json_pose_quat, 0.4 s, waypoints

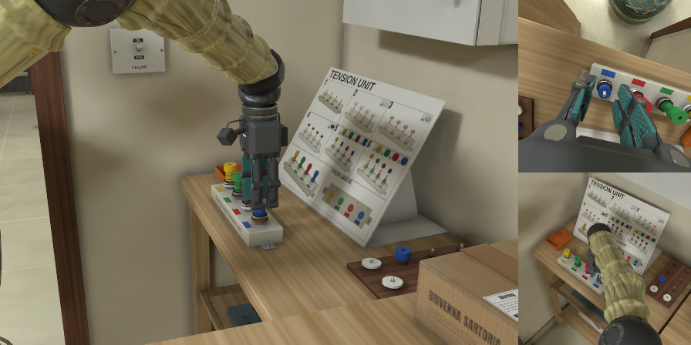R 653 144 48, 1 0 -100, -38 93 0, 39. Camera 700 -866 443, -5 94 -33, 100 5 0
{"arm": {"position": [0.653, 0.144, 0.048], "rotation": [0.004, -0.192, 0.981, 0.001], "gripper": 0.039}}

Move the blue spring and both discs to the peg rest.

{"arm": {"position": [0.653, 0.143, 0.021], "rotation": [0.004, -0.192, 0.981, 0.002]}}
